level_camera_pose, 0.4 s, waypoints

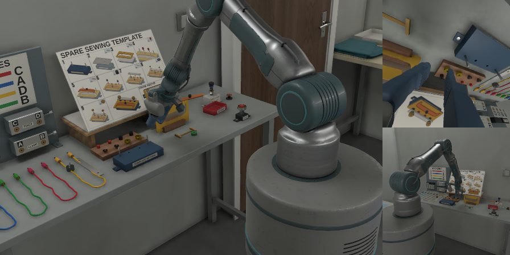R -182 738 1538, -45 87 19, -58 -13 -80, 35. Camera 832, -2 44 90, 100 4 0
R454684635455587519442487420035

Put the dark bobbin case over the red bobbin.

R421687615454588509458488410035
